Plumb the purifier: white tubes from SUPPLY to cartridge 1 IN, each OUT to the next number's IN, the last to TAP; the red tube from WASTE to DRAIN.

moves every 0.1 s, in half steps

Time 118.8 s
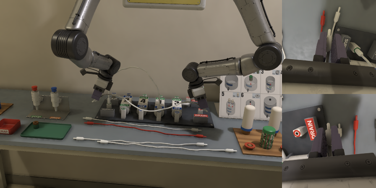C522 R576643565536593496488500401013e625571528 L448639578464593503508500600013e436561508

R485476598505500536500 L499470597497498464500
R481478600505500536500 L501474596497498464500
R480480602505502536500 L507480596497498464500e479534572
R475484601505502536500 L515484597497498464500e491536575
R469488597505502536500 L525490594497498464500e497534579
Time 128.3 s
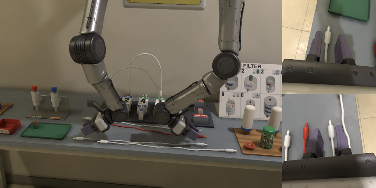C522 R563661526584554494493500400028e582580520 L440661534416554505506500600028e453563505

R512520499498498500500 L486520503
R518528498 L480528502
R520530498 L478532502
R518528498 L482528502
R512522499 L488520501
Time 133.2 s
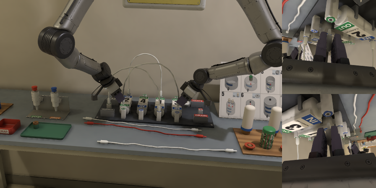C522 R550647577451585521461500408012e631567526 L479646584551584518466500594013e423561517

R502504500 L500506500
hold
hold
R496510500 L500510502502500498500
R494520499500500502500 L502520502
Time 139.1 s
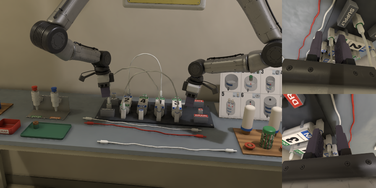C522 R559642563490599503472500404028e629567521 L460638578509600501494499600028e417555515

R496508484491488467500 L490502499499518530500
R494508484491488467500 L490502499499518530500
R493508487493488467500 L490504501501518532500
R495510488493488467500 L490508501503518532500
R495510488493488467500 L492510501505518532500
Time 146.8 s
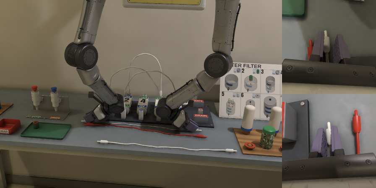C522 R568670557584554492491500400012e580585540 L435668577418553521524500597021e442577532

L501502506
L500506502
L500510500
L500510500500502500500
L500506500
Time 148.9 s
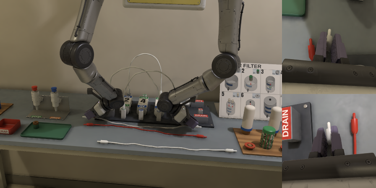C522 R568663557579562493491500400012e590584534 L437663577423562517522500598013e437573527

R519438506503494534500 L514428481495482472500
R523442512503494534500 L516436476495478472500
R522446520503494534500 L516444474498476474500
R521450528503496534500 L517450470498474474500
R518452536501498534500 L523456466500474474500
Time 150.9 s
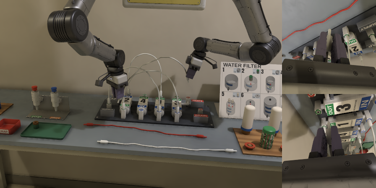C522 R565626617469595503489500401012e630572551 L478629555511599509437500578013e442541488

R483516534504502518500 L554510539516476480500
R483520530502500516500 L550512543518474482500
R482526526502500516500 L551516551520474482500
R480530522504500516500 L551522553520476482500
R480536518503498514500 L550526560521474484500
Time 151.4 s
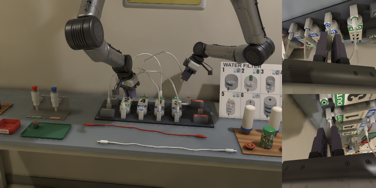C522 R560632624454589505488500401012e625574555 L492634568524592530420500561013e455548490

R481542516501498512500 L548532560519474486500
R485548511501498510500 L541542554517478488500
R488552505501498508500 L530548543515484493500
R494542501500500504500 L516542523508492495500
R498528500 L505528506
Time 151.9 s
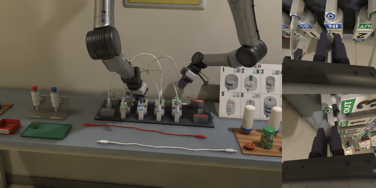C522 R557644627446584505490500401012e619577558 L502645581525584547411501545013e468557497

R500514500 L498514500
R500506500
hold
hold
hold
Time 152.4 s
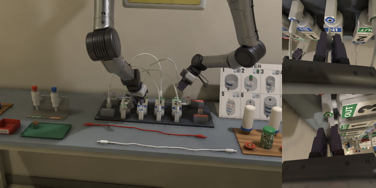C522 R556647627446584505490500401012e618577558 L502646581525585547411501546013e468558498

R496504500 L502508498502500502500
R494510499500498502500 L504516498
R494514499 L502518500
R498516500 L500516502
R498516500 L498516502
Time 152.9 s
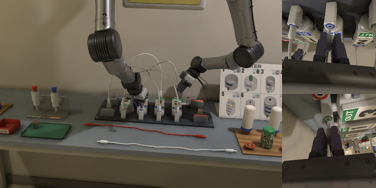C522 R555650627446584505491500400012e617578559 L502650581524584548411500546013e469559500

R500516500 L500516498
R502514500 L500514498
R502512500 L500512498
R502508500500500498500
hold
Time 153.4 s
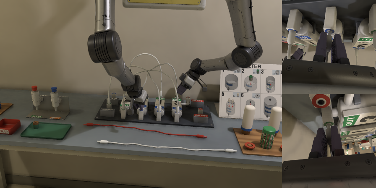C522 R556652627446584505491500400012e616578560 L502653581525584549411500546013e469560501

L498504498
hold
R502504500 L498506498
R502512500 L498514498496500502500
R502522500500502496500 L498522496494500503500
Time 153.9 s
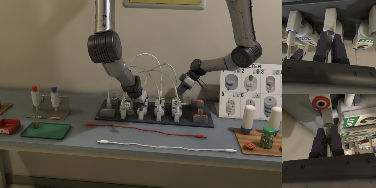C522 R556654627446584505491500400012e615578560 L502654581525584548411500546013e468561501

R504528500499502492500 L497526494492500505500
R506530499501500490500 L495530492492500505500
R508534499501500490500 L495534492490500505500
R508530499501502490500 L495532490490500505500
hold
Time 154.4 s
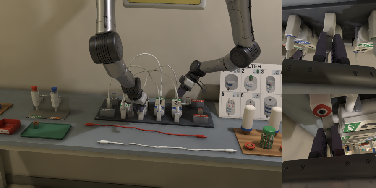C522 R556656627448585504491500400013e614578561 L502657581524585547411500545013e469562503

L495528490490500505500
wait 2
R504518500500502496500 L497518494496500502500
R502510500500502500500 L498510496500500500500
R500504500502502502500 L500506498500500500500
R500498500502502504500 L500500498502500500500
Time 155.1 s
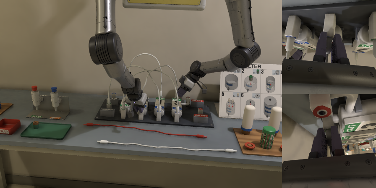C522 R556656627447584505491500400012e614579561 L502657581524585548411500545013e469562503

R498496500 L500498498
R498494500
L500496500
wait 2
R500500500500500500500 L500500500500500500500
hold
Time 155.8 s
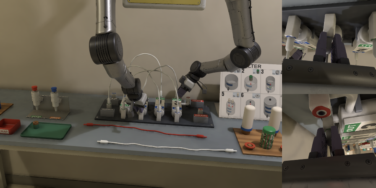C522 R556656627447584506490501401013e614579560 L502657581524584548411499545013e469562503

hold
hold
R500500500500500500500
hold
hold
hold
R500500500500500500516 L500500500500500500515
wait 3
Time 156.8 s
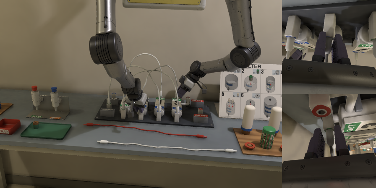C522 R556656627447584506490501401028e614579560 L502657581524584548411499545020e469562503

hold
hold
R502496500 L498496498
R510482499500500502500 L495482488
R520462496 L490466479500502500500
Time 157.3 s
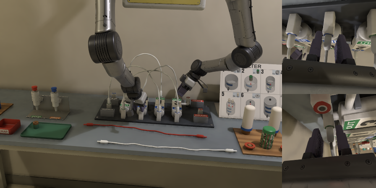C522 R557653627446584506490501401029e616578560 L501654579524584548411500545028e469561501

R531440487498500498500 L485452465494506503500
R536428478497498494500 L478446460488510505500
R529436465499498488500 L478458460483516510500
R520448452498500482500 L480474462479520514500
R513460443498500478500 L482482464477522516500
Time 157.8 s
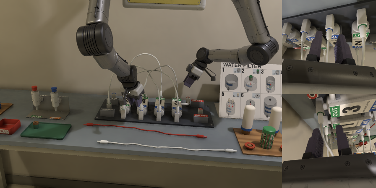C522 R565636618456590505490500400029e629572552 L496643569522592532418500557028e461552493

R512468437498500476500 L482486464478522518500
R511476429496498474500 L483490465478522518500
R511482425495498472500 L484494463478522518500
R510490419497498470500e501494452 L484496463480522520500
R510498413497498468500 L484498463480522522500
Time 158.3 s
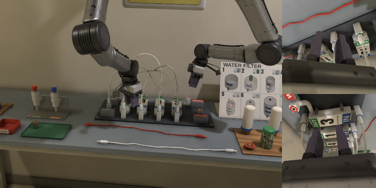C522 R568631597481598502492500400029e633569540 L492641559509599508432500573028e458551492

R509502409497498468500 L484500463480522522500
R509504409497498466500 L485502465482520522500
R509508407497498464500 L484504463484520524500
R509512403497498466500 L484504463484522526500
R511514403497498466500 L485506465484522526500
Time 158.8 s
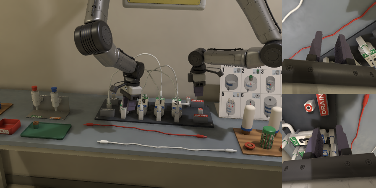C522 R571633571513599500494500400029e631568527 L488641548486599492449499586028e460551492

R511516405497498464500 L485508467486522525500
R511518407497500464500 L485508467486522525500
R511518407497500464500 L483508467489520527500
R511520409497498466500 L485510469491520527500
R514522412497498466500 L483512471491522527500
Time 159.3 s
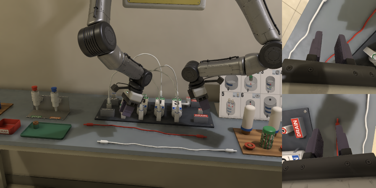C522 R575638545545589498495500400029e624567515 L483644539460591487467499594028e463552493

R514524416499498466500 L481514472491522527500
R514526420499498468500 L479516472493522529500
R515526426497500470500 L479516474495522529500
R520528434497500470500 L480518478495520529500
R521530442497500472500 L478520480495520529500
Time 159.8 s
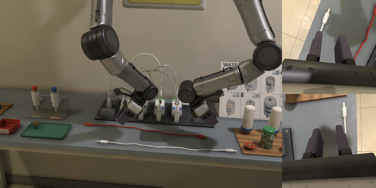C522 R580646525570572497496500400029e614568507 L478649532435575492488500599028e465556496

R523532448498500474500 L476522480497522528500
R528536455498500476500 L474526480499522528500
R531538463498500478500 L472530485501520528500
R532542473500500482500 L471536489500518524500
R531544483501500486500 L471536493502514518500
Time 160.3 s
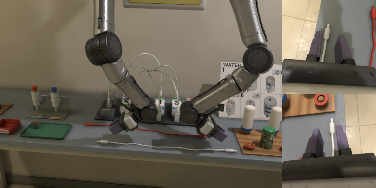C522 R588656515583555497496501400029e606571506 L470657528417556506507500600028e467563503

R523536492 L478530498501508510500
R516524496498502498500 L484520502
R508510499 L494510501500500500500
R502502500 L498504498
hold
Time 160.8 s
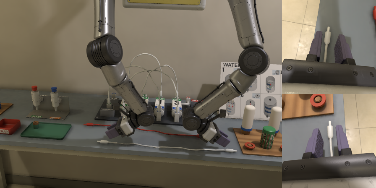C522 R591661514584554496496500400029e603572508 L467661528416554508510499600028e467566507

hold
hold
R500502500 L498500500
R502506502502504500500 L496504502
R506512503502508500500 L490512503498502500500
R515524505500508500500 L482524504
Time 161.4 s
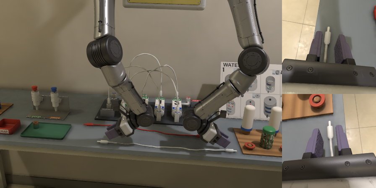C522 R592662514584554494493500400029e603573509 L466662528416554508510500600028e467567508

R520534502500506500500 L478532504
R520534500500504500500 L480532504
R516526498 L484526502
R510518499 L488518501
R506510499 L494510501
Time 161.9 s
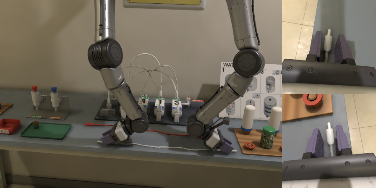C522 R597670514584553491490500401029e600575512 L461669529416554509510500599028e467571514

R502504500
L500502500
R502502500500500500471 L500500500500500500472
L500500500
hold
hold
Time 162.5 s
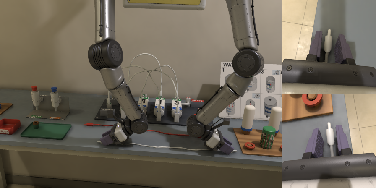C522 R597670514584553491490500401026e600575512 L461670529416554508510500599026e467571515

hold
hold
R502502502
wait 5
L500500502
hold
hold
R498486502501500506500 L502484502499500494500
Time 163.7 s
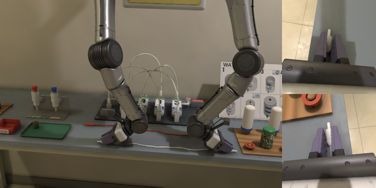C522 R597670514584553491490500401013e600575512 L461670529416554508510500599012e467571515

R495468507503502514500 L506466503499500488500
R498460520504506522500 L507448513498494482500
R500460542505510528500 L505438532498490476500
R500460562505514532500 L502434546499488472500
R498460564505516532500e567472508 L501434548499486472500
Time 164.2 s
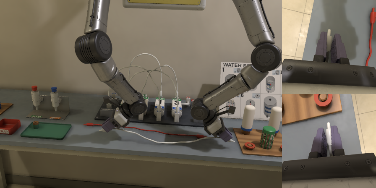C522 R596660523569571488482500402012e616568508 L463656535428569502503500600012e457560501

R496460563507516529500 L501438550499486470500
R494460567509518529500 L501440554501488470500
R491456569511520529500 L497442555501488470500
R489452569511522527500 L497446555501490470500
R485450570510522525500 L495448557503490468500
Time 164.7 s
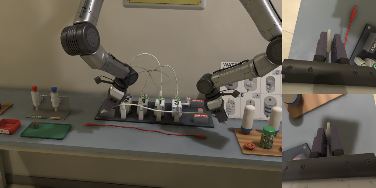C522 R594648541544588483464500407012e630561511 L462639549451587495492501600012e448553496

R481446572510524525500 L494452559503490468500
R475442571512526523500 L492458561503492468500
R473436571512526519500 L492462563505494467500
R466434570512528517500 L488466561505496467500
R461432570512530517500 L486472562505498467500
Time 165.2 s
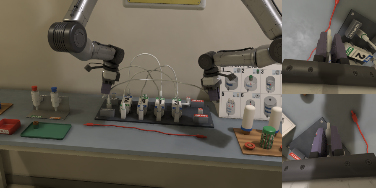C522 R586631561521597486442500418012e633561514 L460628566480598497485500599013e436552499

R458430568511530513500 L486478562505500467500
R456430566511530511500 L486482560505502469500e455508534
R450432565511530511500 L484486560503502470500e457508536
R448434563511530509500 L484492560503502470500
R444436566511532507500 L484496562503502470500
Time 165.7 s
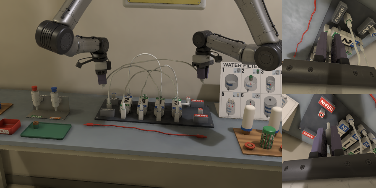C522 R573611579506599492421500438012e621570519 L456623583510600501487500599013e423554509

R444440562511532507500 L486498560503504472500
R449452553509528505500 L487500551504504478500
R458466542506524503500 L490502541502504482500
R460472540508522503500e497520571 L493504535500502482500e485510530
R452472545511524505500e545510618 L494506543502502482500
